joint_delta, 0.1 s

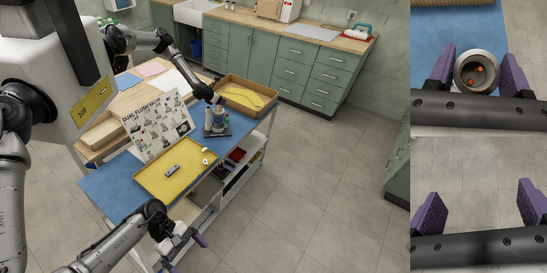R joints 56 57 -99 120 -2 -84 -69, 472 -311 324, 75 -34 -57, -41 -91 0, 94. L joints 21 73 -65 96 0 -56 -65, 425 593 247, 54 56 -63, 72 -69 0, 57. Torso joints 612. Base. Camera 552 -516 1012, -14 71 -69, 98 19 0

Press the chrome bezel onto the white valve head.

R501503500502501500499500 L503488488484493507508490 T499 B500500500
